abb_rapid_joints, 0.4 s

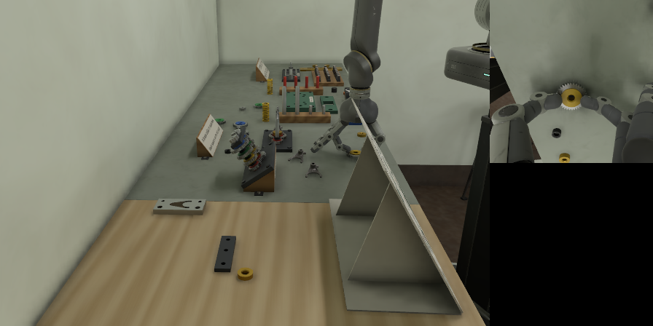R joints 26 44 -4 134 49 4 -46, 365 -175 15, 0 0 -100, 83 -56 0, 30, tips 0 -28 158, 30 124 157, 0 25 160, -30 122 159. Torso joints 866. Base. Camera 1104 1016 552, -28 -88 -38, -95 31 -3
MoveAbsJ [26.1,44.1,-3.8,133.7,49.2,4.3,-46.2], vmax, fine, tool0;
g_MoveTo 29.7;
Set_thumb [0.0,-27.5,158.2];
Set_index [30.3,124.5,157.2];
Set_middle [0.0,25.4,159.9];
Set_ring [-30.3,122.3,159.2];
Set_torso [866.3];
Set_base [0.0,0.0,0.0];

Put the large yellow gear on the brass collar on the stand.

MoveAbsJ [26.2,44.2,-3.8,133.6,49.2,4.3,-46.3], vmax, fine, tool0;
g_MoveTo 14.5;
Set_thumb [0.0,-23.8,155.3];
Set_index [30.3,117.5,163.2];
Set_middle [0.0,16.0,156.3];
Set_ring [-30.3,117.1,163.4];
